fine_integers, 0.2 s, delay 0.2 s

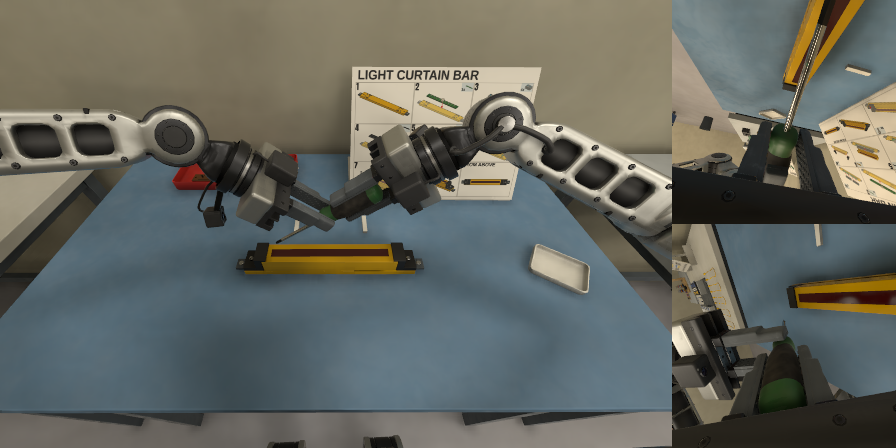R 390 -29 196, 0 80 -59, 0 -59 -80, 29. L 390 3 179, 0 -77 -64, 100 0 0, 26. Base. Head -2 49. Camera 118 -3 466, 66 -3 -75, -4 -100 0
39046,-2892,19608,-22064,30,24,2881,39030,322,17878,16980,16975,-7972,2626,0,0,0,-416,8497

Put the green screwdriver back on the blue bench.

39005,-2964,19594,-22060,34,20,1924,39039,235,17869,16981,16958,-7951,1666,-693,14,-1146,-423,8495
